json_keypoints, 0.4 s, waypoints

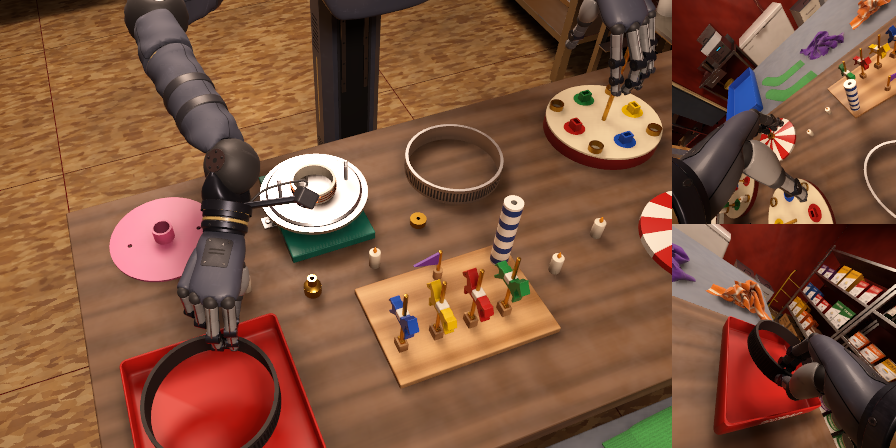R 752 -510 82, 31 -17 -94, 82 -46 35, 0, tips 15 41 123, 23 55 125, 6 55 125, -10 43 56, -22 42 51. L 615 99 247, 0 0 -100, -100 0 0, 96, tips 15 12 123, 21 -106 124, 4 -106 125, -13 -107 122, -28 -104 102. Base. Camera 1233 -533 833, -61 22 -76, 36 93 -2
{"right": {"points": [714.9, -489.7, 194.8, 743.6, -505.0, 78.9, 760.0, -514.1, 85.9], "thumb": [15.1, 41.2, 123.1], "index": [23.0, 55.2, 124.9], "middle": [5.9, 54.7, 125.2], "ring": [-10.1, 43.2, 55.8], "little": [-21.9, 41.9, 51.2]}, "left": {"points": [614.8, 98.6, 367.4, 556.5, 98.6, 247.6, 672.5, 98.6, 247.3], "thumb": [15.1, 12.0, 123.1], "index": [21.1, -105.7, 124.2], "middle": [4.0, -106.2, 125.3], "ring": [-12.5, -106.9, 121.5], "little": [-28.1, -104.4, 102.2]}, "base": [0.0, 0.0, 0.000]}

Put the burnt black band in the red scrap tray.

{"right": {"points": [717.0, -490.3, 190.9, 746.5, -507.5, 75.4, 762.6, -516.9, 82.7], "thumb": [22.1, 84.2, 93.1], "index": [18.4, 30.4, 111.4], "middle": [3.9, 29.7, 107.2], "ring": [-10.2, 43.5, 55.5], "little": [-21.5, 41.9, 51.2]}, "left": {"points": [613.5, 98.5, 368.4, 555.3, 98.5, 248.5, 671.3, 98.5, 248.3]}}
